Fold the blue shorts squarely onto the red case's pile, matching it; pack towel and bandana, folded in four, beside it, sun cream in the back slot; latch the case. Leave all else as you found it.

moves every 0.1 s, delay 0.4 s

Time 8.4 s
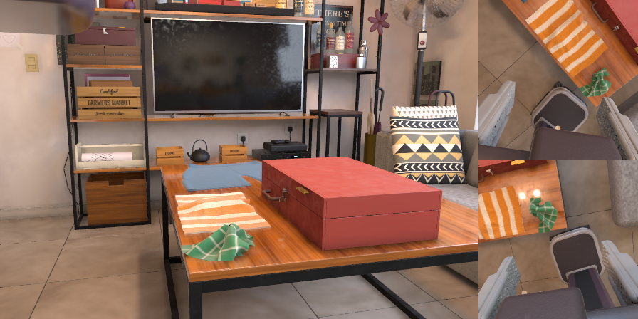C510 R486439473520598505524500403094e440347420 L451433566513598517578500438094e406346506

B512564490
B512566490
B512568490
B513568490
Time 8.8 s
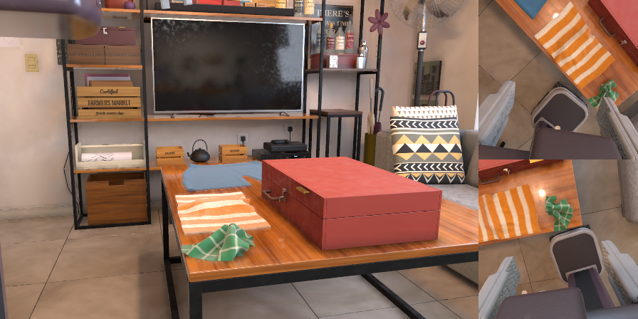C510 R482439495520598504521500402094e435347442 L449434589513598516577500436094e403346529

B513567490
B512567490
B512565490
B512563490
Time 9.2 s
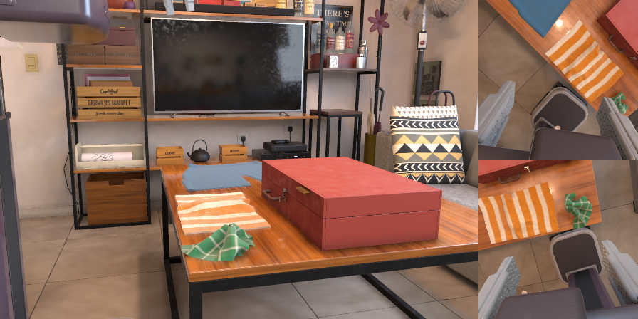C510 R478439522520598504518500402094e430347470 L448434617514598516575500433094e400346558

B511560491
B510556491
B510552492
B509547493
